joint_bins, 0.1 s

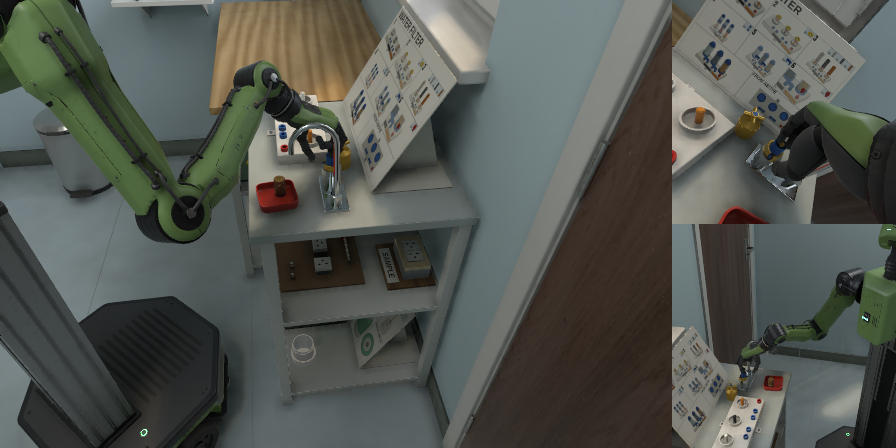R joints -1 28 120 -86 46, 464 -334 96, 8 -5 -100, 80 -59 10, 29, tips 15 25 124, 24 70 126, 6 68 125, -10 40 66. Torso joints 698. Base. Camera -195 -845 664, 59 42 -68, 59 -81 1

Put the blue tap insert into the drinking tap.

131 127 131 122 127 87 128 126 128 128 130 128 128 130 128 128 128 128 128 128 128 128
